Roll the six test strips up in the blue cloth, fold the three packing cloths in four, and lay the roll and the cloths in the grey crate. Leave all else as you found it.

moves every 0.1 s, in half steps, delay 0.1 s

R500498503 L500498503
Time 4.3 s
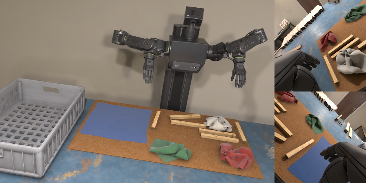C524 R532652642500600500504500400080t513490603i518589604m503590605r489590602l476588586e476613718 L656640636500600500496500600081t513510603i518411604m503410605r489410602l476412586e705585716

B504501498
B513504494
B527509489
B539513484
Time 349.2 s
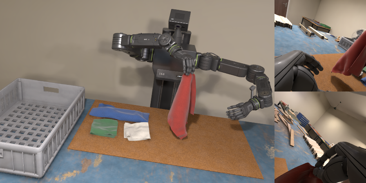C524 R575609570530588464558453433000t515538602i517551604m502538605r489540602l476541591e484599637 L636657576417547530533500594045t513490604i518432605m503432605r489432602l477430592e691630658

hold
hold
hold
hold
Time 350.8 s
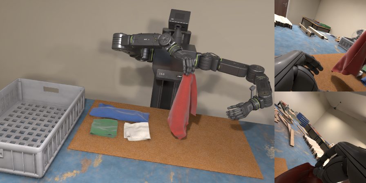C524 R575609570530588464558453433000t515538602i517551604m502538605r489540602l476541591e484599637 L636657576417547530533500594045t513490604i518432605m503432605r489432602l477430592e691630658

hold
hold
hold
hold
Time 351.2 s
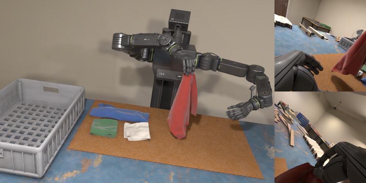C524 R575609570530588464558453433000t515538602i517551604m502538605r489540602l476541591e484599637 L636657576417547530533500594045t513490604i518432605m503432605r489432602l477430592e691630658

hold
hold
hold
hold
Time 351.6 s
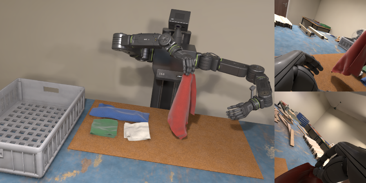C524 R575609570530588464558453433000t515538602i517551604m502538605r489540602l476541591e484599637 L636657576417547530533500594045t513490604i518432605m503432605r489432602l477430592e691630658

L487498501
L471498499
Re501502498 L449500496500502503500e489514480
L434502493500504503500e486522475
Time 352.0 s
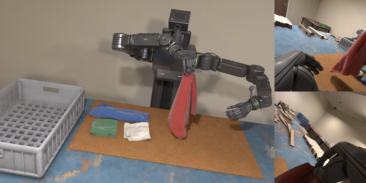C524 R575609570530588464558453433000t515538602i517551604m502538605r489540602l476541591e484599637 L635657576417547529533500594045t513490604i518432605m503432605r489432602l477430592e691630658

L424504490502504504500e482530470
L419504489e480528466
L416502490500502503500e477532464
L416502490500504503500e473530462
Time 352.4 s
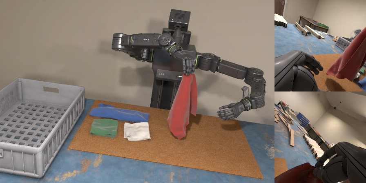C524 R575609570530588464558453433000t515538602i517551604m502538605r489540602l476541591e484599637 L623658574416545532535500594045t513490604i518432605m503432605r489432602l477430592e688634653

L421502491e474526464
L425502491500502503500e474518464
L436502494500502503500e476512468
L447500495e478510472
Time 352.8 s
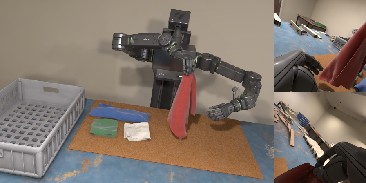C524 R575609570530588464558453433000t515538602i517551604m502538605r489540602l476541591e484599637 L609658572417544534537500593045t513490604i518432605m503432605r489432602l477430592e684639648

L461500497500502503500e482506477
L472500498
L483500500
hold
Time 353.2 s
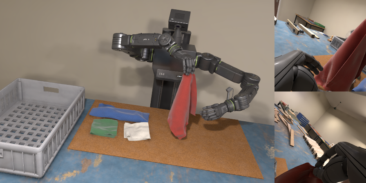C524 R575609570530588464558453433000t515538602i517551604m502538605r489540602l476541591e484599637 L601659571416542535539500592045t513490604i518432605m503432605r489432602l477430592e681640644

L496498502
hold
hold
hold
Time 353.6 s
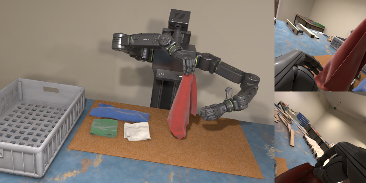C524 R575609570530588464558453433000t515538602i517551604m502538605r489540602l476541591e484599637 L601659571416542535538500592045t513490604i518432605m503432605r489432602l477430592e681640643

hold
hold
hold
hold
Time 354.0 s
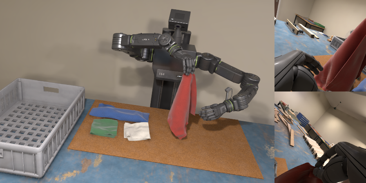C524 R575609570530588464558453433000t515538602i517551604m502538605r489540602l476541591e484599637 L601659571416542535538500592045t513490604i518432605m503432605r489432602l477430592e681640643

hold
L494500508t500501500i500498500m500498500r500498500l500498500
L489502512t500506500i500493500m500493500r500493500l500496500
L486504517m500494500
L485504518i500496500l501498500
